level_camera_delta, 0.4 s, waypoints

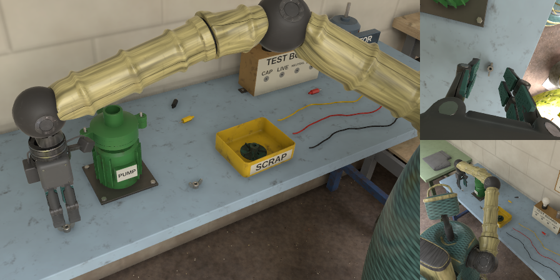R -265 670 620, 0 100 1, 44 0 -90, 50. Camera 1519, 3 62 79, 100 -5 0

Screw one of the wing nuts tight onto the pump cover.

R500510499500496500500
